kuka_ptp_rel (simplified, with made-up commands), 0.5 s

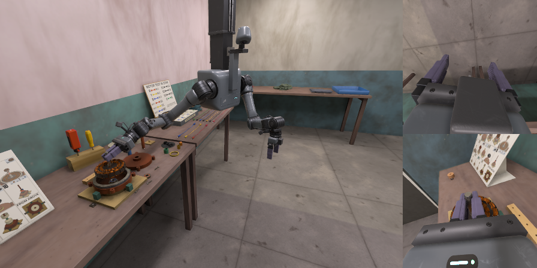R joints -47 21 79 108 -14 -43 -121, 58 -878 973, 16 -93 -32, -99 -17 0, 14. L joints 24 -10 -41 89 21 -115 26, 461 -41 796, 0 0 -100, 7 -100 0, 94. Torso joints 336. Base. Camera 884 -1095 1374, -66 65 -38, 71 70 -3

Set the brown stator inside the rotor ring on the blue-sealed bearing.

R: PTP_REL {A1 0.51, A2 -0.77, A3 -0.35, A4 -0.13, A5 0.35, A6 1.03, A7 -1.17}
R: GRIP(0.0)
L: PTP_REL {A1 -0.08, A2 0.17, A3 0.01, A4 0.23, A5 -0.02, A6 -0.12, A7 -0.03}
